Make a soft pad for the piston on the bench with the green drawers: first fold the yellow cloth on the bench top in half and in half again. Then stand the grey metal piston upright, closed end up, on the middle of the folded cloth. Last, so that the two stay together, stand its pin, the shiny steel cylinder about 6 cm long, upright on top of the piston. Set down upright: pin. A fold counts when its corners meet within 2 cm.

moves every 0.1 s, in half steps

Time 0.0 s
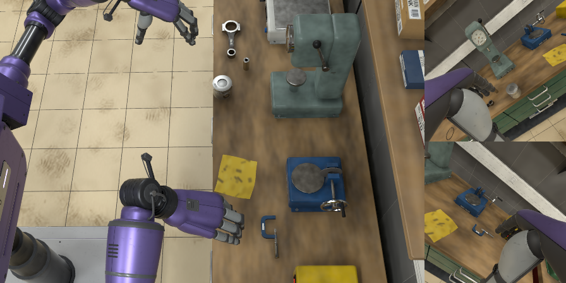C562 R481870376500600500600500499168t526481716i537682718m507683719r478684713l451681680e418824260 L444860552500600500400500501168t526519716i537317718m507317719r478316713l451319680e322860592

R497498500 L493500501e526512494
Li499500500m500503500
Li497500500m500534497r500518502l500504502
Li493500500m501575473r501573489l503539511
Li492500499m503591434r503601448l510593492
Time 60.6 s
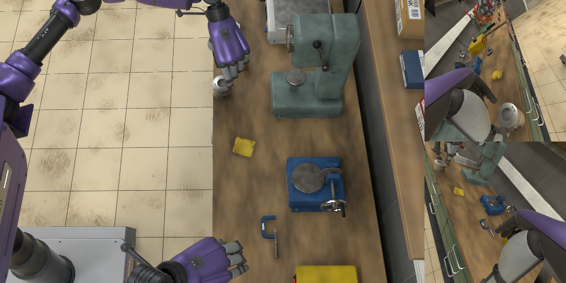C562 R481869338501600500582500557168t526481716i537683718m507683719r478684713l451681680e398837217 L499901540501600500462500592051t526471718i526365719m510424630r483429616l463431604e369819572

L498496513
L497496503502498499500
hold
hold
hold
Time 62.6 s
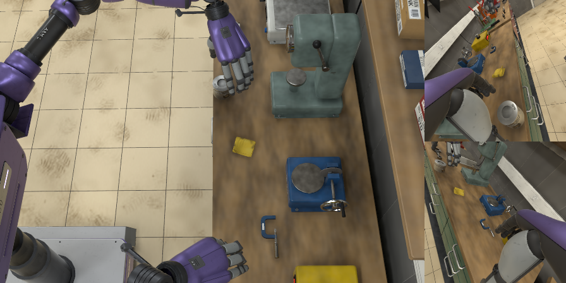C562 R481869338500600500582500557168t526481716i537683718m507683719r478684713l451681680e398837217 L499901542500600500458500591168t526518716i536323720m507319719r478318713l452327684e369819572

hold
hold
Ll500498499
hold
hold
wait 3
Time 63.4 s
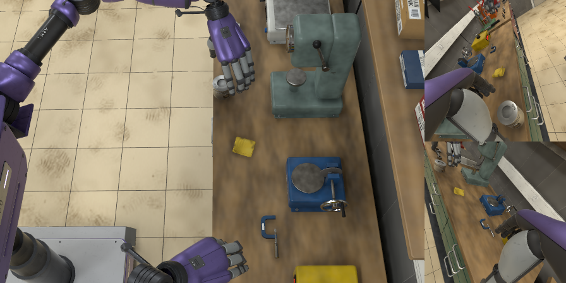C562 R481869338501600500582500557168t526481716i537683718m507683719r478684713l451681680e398837217 L499901542500600500458500591168t526519716i536321719m507317719r478316713l451319680e369819572

hold
hold
hold
hold
hold
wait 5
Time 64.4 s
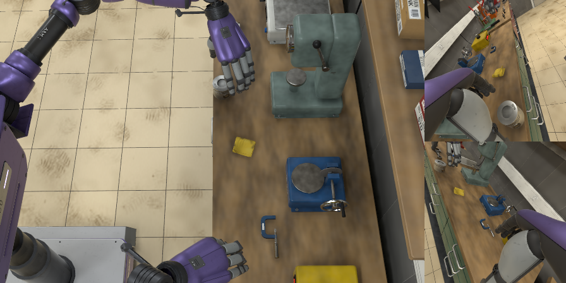C562 R481869338500600500582500557168t526481716i537683718m507683719r478684713l451681680e398837217 L499901542500600500458500591168t526519716i536321719m507317719r478316713l451319680e369819572

hold
hold
hold
hold
hold
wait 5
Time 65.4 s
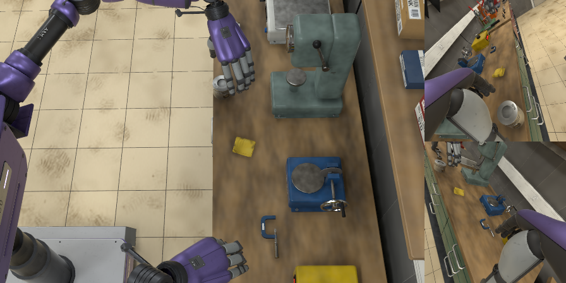C562 R481869338501600500582500557168t526481716i537683718m507683719r478684713l451681680e398837217 L499901542500600500458500591168t526519716i536321719m507317719r478316713l451319680e369819572

hold
hold
hold
hold
hold
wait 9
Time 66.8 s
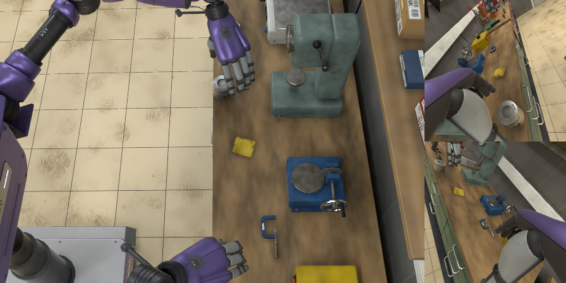C562 R481869338501600500582500557168t526481716i537683718m507683719r478684713l451681680e398837217 L499901542500600500458500591168t526519716i536321719m507317719r478316713l451319680e369819572

hold
hold
hold
hold
hold
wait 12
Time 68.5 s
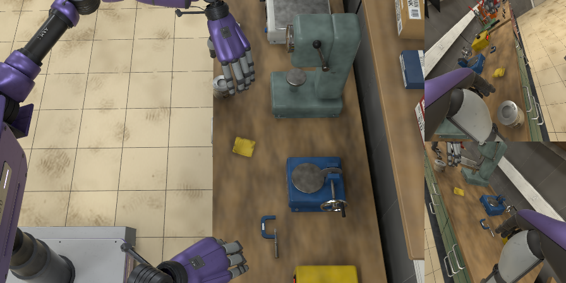C562 R481869338501600500582500557168t526481716i537683718m507683719r478684713l451681680e398837217 L499901542500600500458500591168t526519716i536321719m507317719r478316713l451319680e369819572

hold
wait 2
L493500498t500491501i500502500m500505500r500505500l500503502
L492504496t500483501i500510500m500513500r500512500l500509505
L490506495t500485501m500513500r500512500
L491504492t500487500i501505498m500513500r500512500l501507504
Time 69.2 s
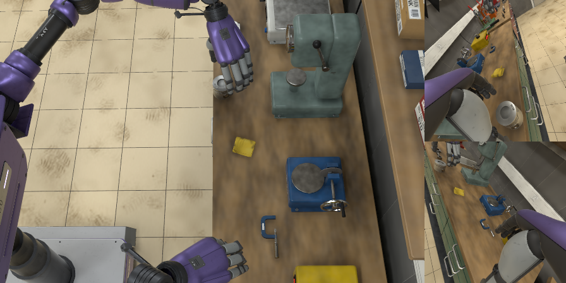C562 R481869338500600500582500557168t526481716i537683718m507683719r478684713l451681680e398837217 L498902541500600500458500591144t526502718i536332720m507331719r478329713l451328685e368819573

L489506491t500487500i501508499m500513500r500513500l501508504
L488508489t500487500i500512500m500512500r500513500l501510504
L487510490t500494500i500512500m500512500r500513500l500509504
L487512490t500496500i500512500m500505500r500511500l500507503
L487514490t500496500i500505500m500505500r500505500l500509502
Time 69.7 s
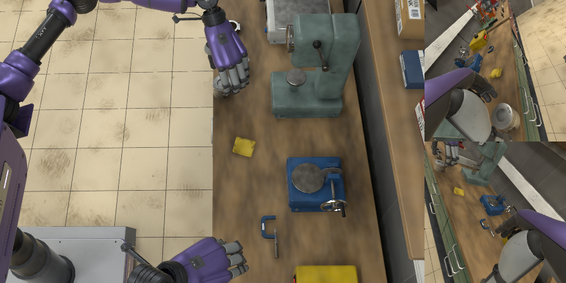C562 R481869338500600500582500557168t526481716i537683718m507683719r478684713l451681680e398837217 L495905538500600501458500591113t526488718i537349719m507348719r478349713l452342691e366820575

L488516492i500505500m500504500r500503500l500505501
L490516495t500497500i500502500m500502500l500503500e531506481
L493516498t500489500i500507500m500503500
L495514497t500497500i500502500m500501500
L496516498t500502500i500499500
